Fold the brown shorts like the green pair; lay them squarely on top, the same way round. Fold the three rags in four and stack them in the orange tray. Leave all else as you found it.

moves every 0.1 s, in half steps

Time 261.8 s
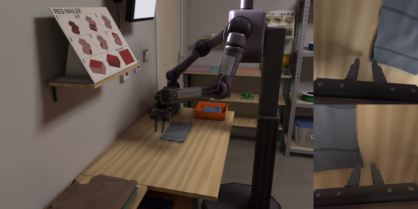C518 R516676704488599503404488526025e574566742 L498672640489599503598511483029e576598595

R505468506500500497500 L507478499500484497500
R511470507499500496504 L509482495500484497500
R518472509499500496500 L512486493500484497500
R522472508 L516490494500484497503
R527474511499502498500 L516492494502480499500
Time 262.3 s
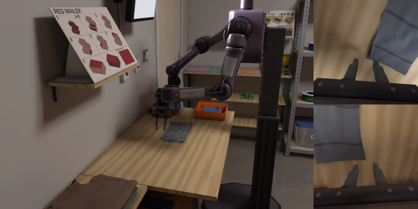C518 R520667706491600502404491526034e574562748 L501668638492600502600508501035e580600599

R534474516499502498503 L516492492502476499500
R539472522 L516492492500472497500
R543472524500502497500 L518492490500468497503
R544472526 L518492490500468497500
R544472526499502498504 L519494492502468496500
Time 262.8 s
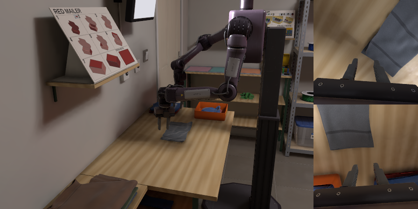C518 R531660713492600502404492528041e580559759 L505666635494600501595505530038e587601602

R546474524 L519496492502468496500
R546478524500502500500 L518496490500468497503
R547482526 L516496492500468497500
R546486527500502497503 L516496492502468499500
R546488527 L516500494502466499500
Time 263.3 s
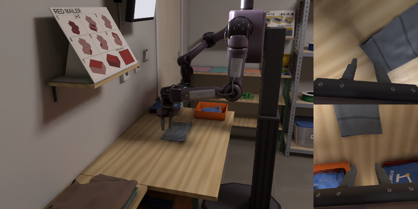C518 R543654720493600502405493530044e590555770 L510666633496600501581502558041e594602605

R546488527500500500500e535484533 L515500496500466497500
R547488529e537482532 L516500494500468497500
R547488529e538484531 L516500494499468498503
R547490529e543488530 L516502494499468498500
R547492529501500502504e543486527 L516504497502468499500
